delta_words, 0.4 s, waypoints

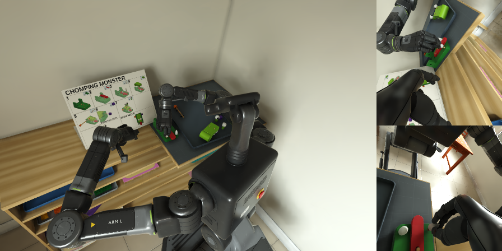R -20 799 759, -1 100 1, 6 1 -100, 2, tips 15 37 124, 24 55 125, 6 53 126, -10 42 58, -21 41 53. L -208 760 638, -33 88 34, -71 0 -70, 96, tips 15 12 123, 24 -106 124, 6 -106 125, -10 -40 66, -21 -39 60. Base. Camera 1663, 8 69 72, 99 -12 0

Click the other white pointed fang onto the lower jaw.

R right 2 away 1 tipaway 0 close 2t500506499i499495498m500496499r500500500l500500500 L away 2 tipaway 0t500500500i500500501r500500500l500500500 B500499500
